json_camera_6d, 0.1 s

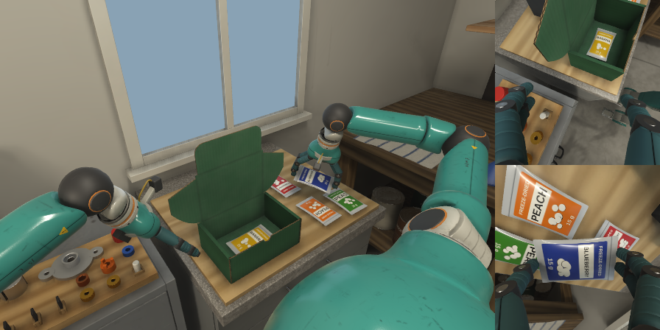R 206 36 956, -8 66 75, -91 -35 21, 111, tips 0 -65 146, 12 62 147, -12 62 147. L -167 149 650, 28 47 84, 83 31 -46, 126, tips 0 73 145, 12 -71 147, -12 -71 147. Base. Camera 1504, -3 -85 -53
{"right": {"position": [0.206, 0.036, 0.956], "rotation": [-0.397, 0.666, -0.632, -0.914, -0.345, 0.211], "gripper": 0.111, "thumb": [0.000, -0.065, 0.146], "index": [0.012, 0.062, 0.147], "middle": [-0.012, 0.062, 0.147]}, "left": {"position": [-0.167, 0.149, 0.650], "rotation": [0.475, -0.826, 0.303, 0.833, 0.312, -0.457], "gripper": 0.126, "thumb": [0.000, 0.073, 0.145], "index": [0.012, -0.071, 0.147], "middle": [-0.012, -0.071, 0.147]}, "base": [0.000, 0.000, 0.000]}

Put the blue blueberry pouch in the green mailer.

{"right": {"position": [0.198, 0.051, 0.894], "rotation": [-0.224, 0.713, -0.664, -0.968, -0.241, 0.067], "gripper": 0.095, "thumb": [0.000, -0.061, 0.147], "index": [0.012, 0.059, 0.147], "middle": [-0.012, 0.059, 0.147]}, "left": {"position": [-0.167, 0.148, 0.650], "rotation": [0.475, -0.827, 0.302, 0.834, 0.312, -0.456], "gripper": 0.126, "thumb": [0.000, 0.073, 0.146], "index": [0.012, -0.071, 0.147], "middle": [-0.012, -0.071, 0.147]}, "base": [0.000, 0.000, 0.000]}
